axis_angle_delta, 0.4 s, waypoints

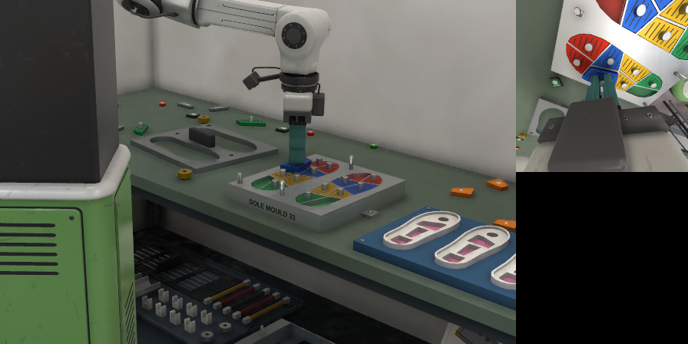R 474 -325 59, 0 0 -100, -100 10 0, 10. Base. Camera -972 -242 531, 94 -1 -33, 0 -100 1

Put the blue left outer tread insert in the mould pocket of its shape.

position: 0.0 0.0 -0.4; gripper: 0.0
base: 0.0 0.0 0.0
